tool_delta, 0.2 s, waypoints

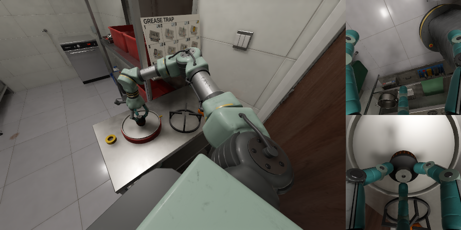R -198 489 482, 0 100 0, 35 0 94, 39, tips 0 -27 147, 24 14 146, -24 13 147. L -502 328 -62, 0 100 0, 69 0 73, 142, tips 0 82 147, 71 -41 147, -71 -41 147. Base. Head -47 45. Camera 599, 0 70 71, 100 0 0

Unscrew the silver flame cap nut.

R500500500500500582499t500500500i500499500m500500500 L500500500 B500500500 E500500
